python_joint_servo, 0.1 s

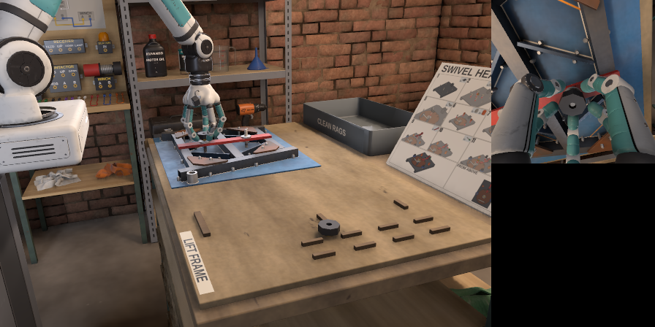R joints -30 27 114 0 39 -76, 477 242 75, -1 -1 -100, -28 96 0, 47, tips 0 -32 147, 30 -10 146, 19 26 146, -18 25 146, -30 -10 146. Torso joints 694. Base. Camera 256 -935 394, 27 91 -33, 95 -30 -4
arm.servo_j([-0.525, 0.477, 1.984, -0.002, 0.686, -1.331])
arm.gripper.move(0.047)
arm.move_thumb(0.000, -0.032, 0.147)
arm.move_index(0.030, -0.010, 0.146)
arm.move_middle(0.019, 0.026, 0.146)
arm.move_ring(-0.018, 0.025, 0.146)
arm.move_little(-0.030, -0.010, 0.146)
torso.move(0.694)
base.move(0.000, 0.000, 0.000)

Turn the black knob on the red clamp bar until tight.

arm.servo_j([-0.525, 0.476, 1.986, -0.001, 0.683, -1.772])
arm.gripper.move(0.048)
arm.move_index(0.031, -0.010, 0.146)
